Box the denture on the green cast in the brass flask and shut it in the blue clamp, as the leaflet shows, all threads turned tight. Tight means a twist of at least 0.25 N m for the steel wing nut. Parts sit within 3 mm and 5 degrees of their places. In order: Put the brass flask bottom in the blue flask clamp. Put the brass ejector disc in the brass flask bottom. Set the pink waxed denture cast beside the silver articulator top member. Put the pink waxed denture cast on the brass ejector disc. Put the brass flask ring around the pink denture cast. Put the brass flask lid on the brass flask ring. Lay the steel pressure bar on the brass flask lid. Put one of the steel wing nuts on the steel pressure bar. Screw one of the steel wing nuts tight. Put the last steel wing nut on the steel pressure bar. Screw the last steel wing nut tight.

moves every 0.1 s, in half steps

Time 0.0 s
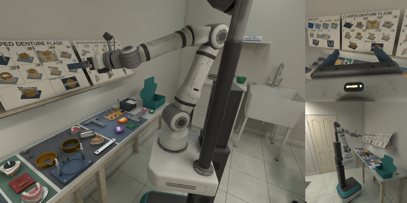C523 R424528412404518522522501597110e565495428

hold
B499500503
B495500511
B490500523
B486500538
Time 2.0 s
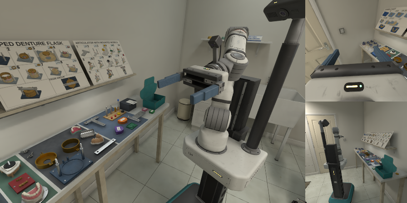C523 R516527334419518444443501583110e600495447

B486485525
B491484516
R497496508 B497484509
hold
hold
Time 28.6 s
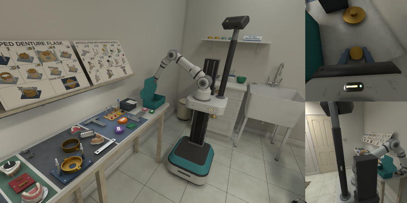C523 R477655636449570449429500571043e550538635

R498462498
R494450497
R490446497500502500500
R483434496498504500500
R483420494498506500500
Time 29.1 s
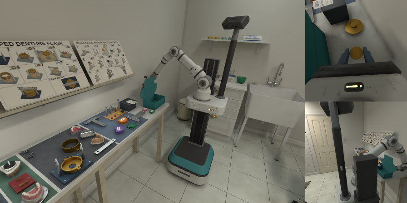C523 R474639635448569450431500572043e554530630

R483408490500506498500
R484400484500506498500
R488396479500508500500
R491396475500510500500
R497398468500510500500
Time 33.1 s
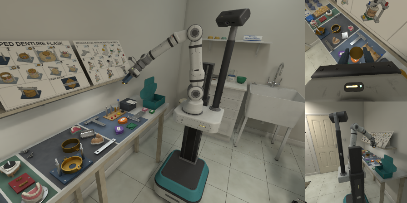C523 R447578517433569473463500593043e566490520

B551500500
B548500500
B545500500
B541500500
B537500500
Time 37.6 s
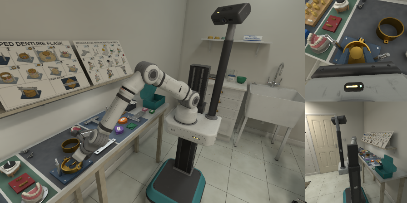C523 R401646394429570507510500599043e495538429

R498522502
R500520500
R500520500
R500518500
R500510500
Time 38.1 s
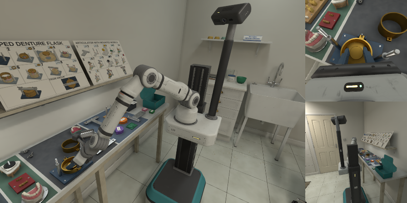C523 R401651394428569507510500599043e493542427

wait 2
R500504502
R500502504
hold
R498502504
R496502502
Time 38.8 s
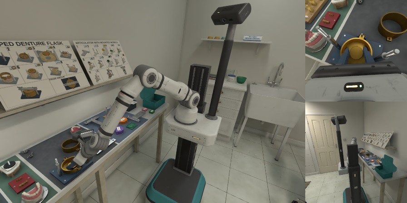C523 R401651394428569507510500599043e493542428

hold
R496502498
hold
R500502496
hold
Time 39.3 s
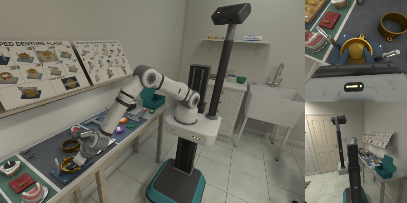C523 R401651394428569507510500599043e493542427

R504502498
R504502500
R504502502
R502500504
R501500506
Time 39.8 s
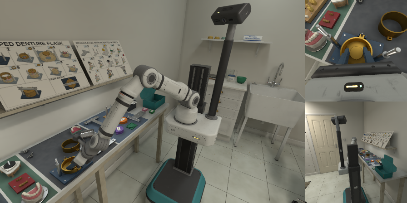C523 R402651394428569507510500599043e493542427

R499498506
R498498502
R498498498
R498500498
hold
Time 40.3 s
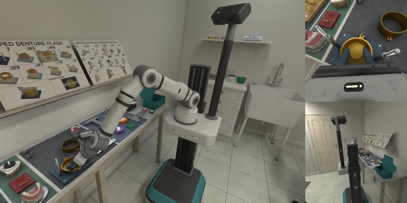C523 R401651394428570507510500599043e493542427

hold
R498502500500500500510
R498502500500500500505
hold
R500500500
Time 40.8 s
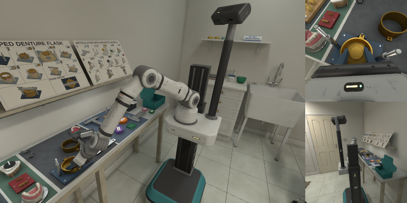C523 R401652394429570507510500599048e493542427

hold
hold
R500480500
R500458500
R500446500
R500446500500502502480
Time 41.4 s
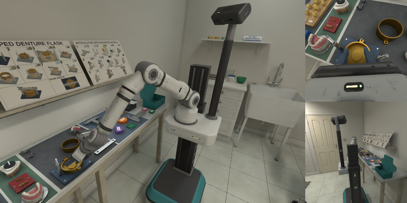C523 R401643394428569507510500599048e495538429

R496446496501510506500
R493448495501520508500
R492454499503530508500
R489462511503534508500
R478472535500534504500
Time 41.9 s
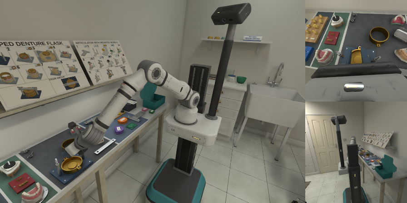C523 R399631395428565525533500594028e498536427

R466480558500532500500
R454492579500528498500
R450500592500526496500
R450506600498526496500
R453512602498526498500
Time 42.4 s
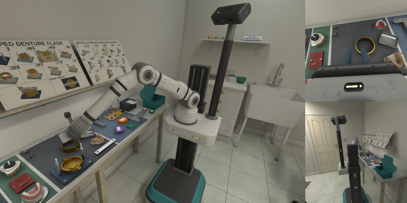C523 R386630419439567542557500582028e490540434

R455518603500526500500
R459522603500526500500
R463526605500526498500
R465526602500526498500
R468528598498524498500
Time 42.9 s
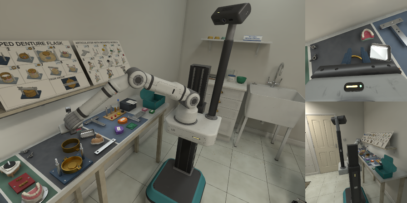C523 R376637447452568555575500566028e479549444

R472526592498522498500
R478520575498516498500
R484516554498512500500
R491508529
hold
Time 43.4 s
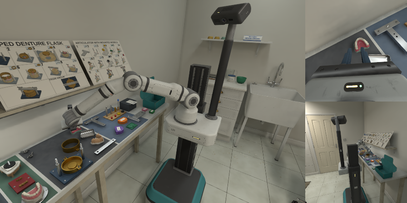C523 R371641462459570559582500557028e473556452

hold
hold
hold
hold
R492508515
R481518528
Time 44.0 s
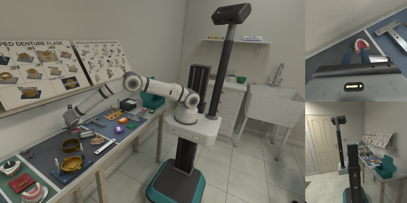C523 R370642464459569559582500557028e472557452

R476526535
R477526531
R486524520
R493522511
R498522504
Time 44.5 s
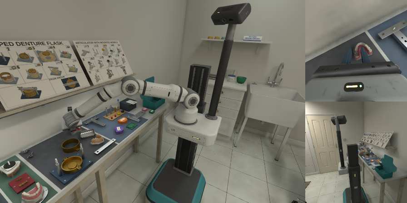C523 R366649469459569559582500557028e469564456

R500520502
hold
R502504500
R502500500502500500472
hold
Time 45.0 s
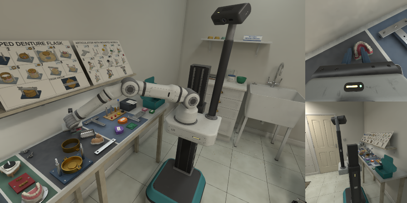C523 R366651469459569560582500557027e469566456

hold
R500500500
hold
hold
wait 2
R498484500500496500500
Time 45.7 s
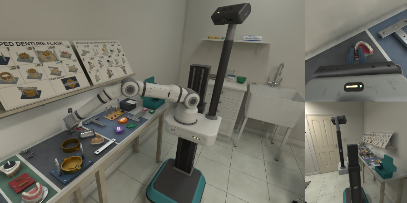C523 R366651469459569560582500557012e469566455

R494468499498490500500
R485466496498478498500
R481476492498468498500
R481484490498464498500
R487486487498464498500
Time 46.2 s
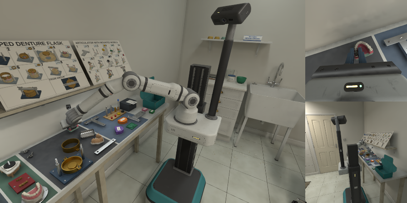C523 R362645468448570548568500574012e471557458

R493486487498464498500
R496488484498464498500
R500490482500464498500
R504490481500462498500
R508492483498462498500
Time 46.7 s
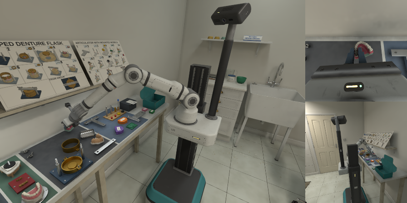C523 R361642463436572527538499592012e474547462

R515494486498464496500
R519494486498464496500
R523494485498464498500
R527494489498464498500
R529494491500464498500
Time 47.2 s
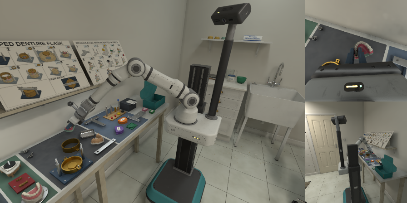C523 R366640459432573503505500600012e477539468

R534496494500464498500
R538496498498464500500
R542494501498462502500
R545492507498464504500
R552490513498464504500
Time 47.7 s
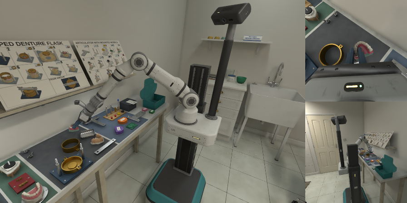C523 R377639459434573480471500596012e481531475

R556490518498464502500
R561490522498464504500
R567490523498462504500
R571492526496462502500
R571494528496464500500
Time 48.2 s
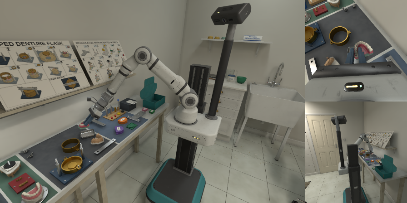C523 R394636465443570457440500580012e486524486

R569500529498464500500
R567504527500462502500
R565512525500462500500
R559518524500464500500
R555528522500464500500
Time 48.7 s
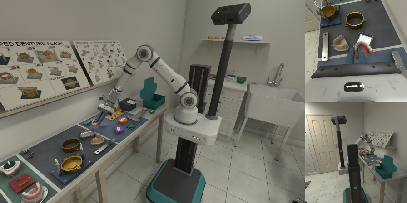C523 R412638472460569440417499555012e488523496

R550532519500464498500
R542536516502466498500
R531536511502472500500
R517524504500484500500
hold
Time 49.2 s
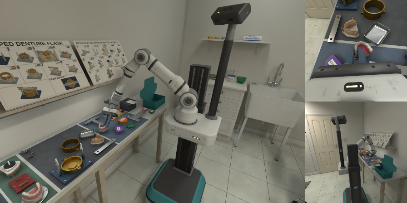C523 R422647475478569432405500531012e484529502

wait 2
R500500500
hold
R500506500
R500512500
R498514500
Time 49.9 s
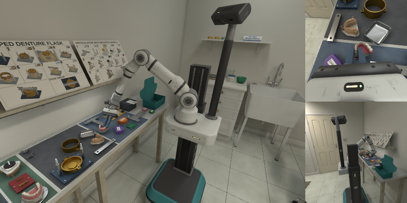C523 R422648475478570432405500531012e484530502

R498512500
R498512500
R500512498500500500510
R500508498
R500502500
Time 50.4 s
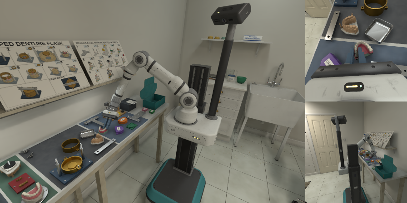C523 R421652475478570432405500531014e482533502

hold
hold
hold
R500480500
R498460500500502500506
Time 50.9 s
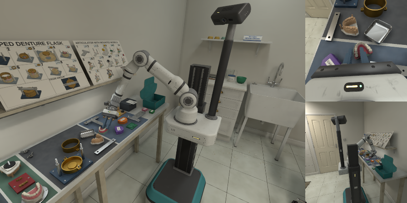C523 R421649475478570432405500531022e483532502

R485456496502512500500
R471464491504524498500
R465474490504532496500
R465480492502538496500
R467484494502538496500
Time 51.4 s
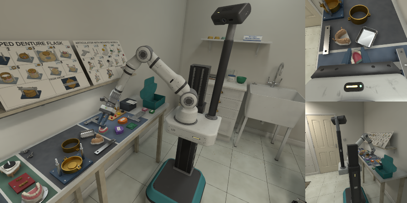C523 R413641473463572441417502555028e488524497

R469486495504538496500
R472488497503538494500
R476488499501536494500
R480492498501536494500
R480494500503538492500
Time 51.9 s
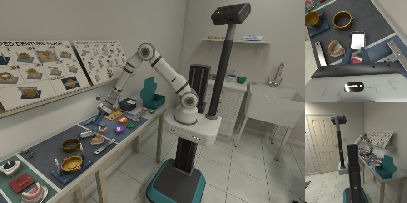C523 R407638472450575458441505580028e491520491

R482496500505538491500
R482498500505536491500
R484498500505536491500
R482498500505536493500
R484500498508536495500
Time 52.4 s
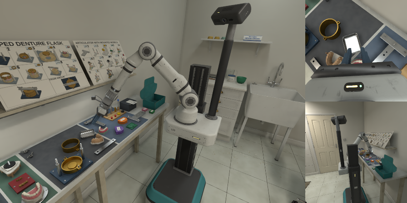C523 R402638472445581480472505596028e492518483

R486500498508536495500
R488500497506538495500
R488500499506538497500
R490500499506536499500
R494500499506536501500
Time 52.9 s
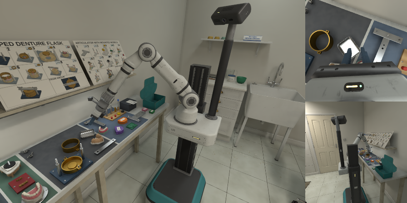C523 R399638472444583504507500600028e491519476

R498500498506538503500
R500502498504538504500
R504502500504538504500
R508502499505536506500
R510502499505536508500
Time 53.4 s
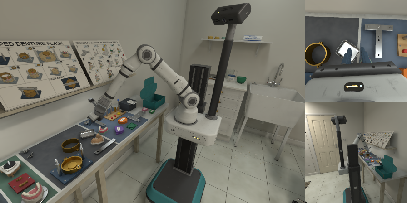C523 R400638471446580527541497591028e490521468

R512502501505538508500
R514502500505538508500
R516502500505536508500
R518504500505536506500
R520504500505536506500
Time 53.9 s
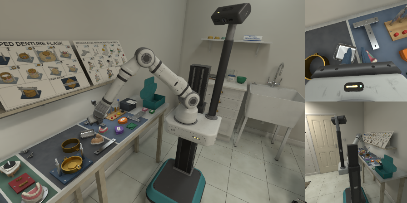C523 R404639471454575547570498571028e489524461

R522506500505538506500
R524506499505538506500
R524506499505536506500
R526506499504536504500
R528506497504538504500
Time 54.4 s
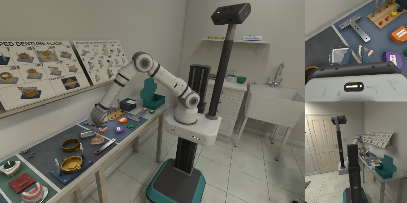C523 R411641471470571564590500543028e487530455

R526508497504536504500
R516504498504522502500
R506502499
hold
hold
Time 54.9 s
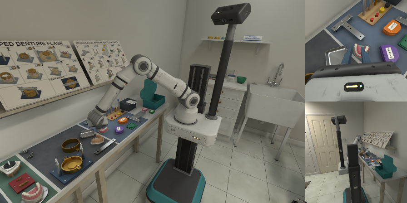C523 R414642471478569569595500530028e485533452

R494508517
R487516532498502502500
R486522536
R489524531500502502500
R494524519
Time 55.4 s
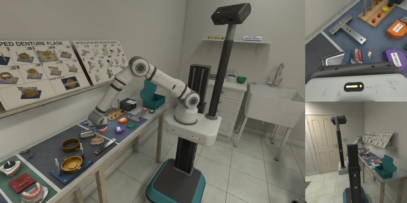C523 R411647478478569569596501529028e482536455

R495522511
R498522504
R500520502
hold
R500504500
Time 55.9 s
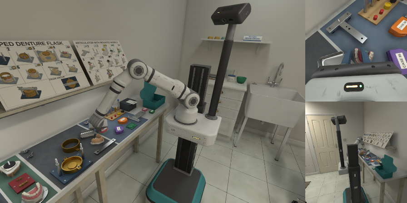C523 R410651479478569569596501529028e480540455

hold
R500500500500500500472
hold
hold
hold
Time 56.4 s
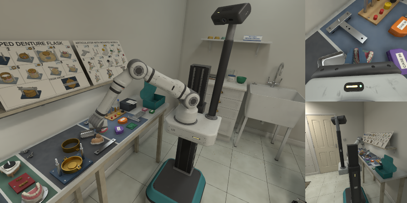C523 R410651479478569569596501529014e479540455

hold
hold
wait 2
R498482500500498498500
R494462499500494498500
R483450496500486500500
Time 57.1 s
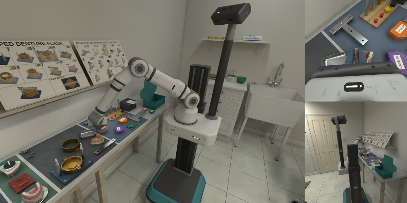C523 R409646479476569568595501532014e481537456

R473446491500474500500
R466446484502468500500
R465448476502466500500
R463452458500464500500
R462456442500464500500
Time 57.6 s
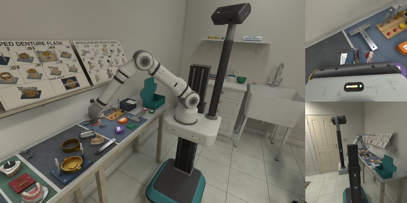C523 R400633471457569558580500559014e487528457

R463466421500468500500
R466476405498470500500
R471484397498472500500
R473488396498474500500
R474492394498476500500
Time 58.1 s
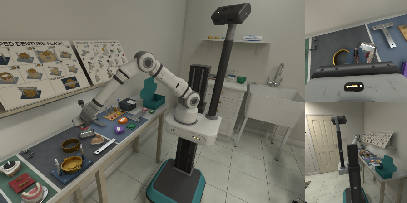C523 R391627445443569545562500578014e490528449

R476492394500476500500
R480492393500472500500
R484494393500470502500
R493498394500470502500
R501504393500470502500
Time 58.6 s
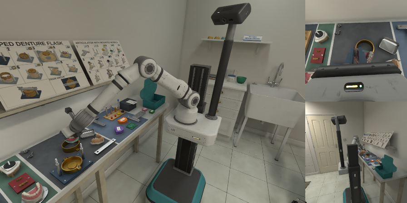C523 R387626416433569529540500592014e491533439

R515510396498472502500
R532520402498476500500
R543528415498480500500
R549532430500486498500
R545528451500492498500
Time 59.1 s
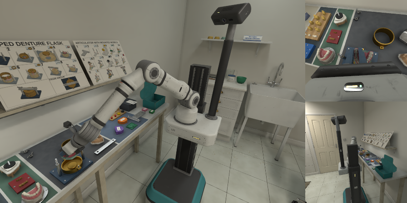C523 R397633392429569516522501597014e496536429

R535522470500496498500
R519512486
hold
R500500500
hold
R500502500
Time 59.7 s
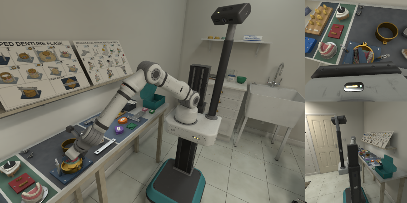C523 R400635389430570515521501598014e497537427

R492514503502498500500
R485526506
R485528508500498500500
R490524505
R496520502
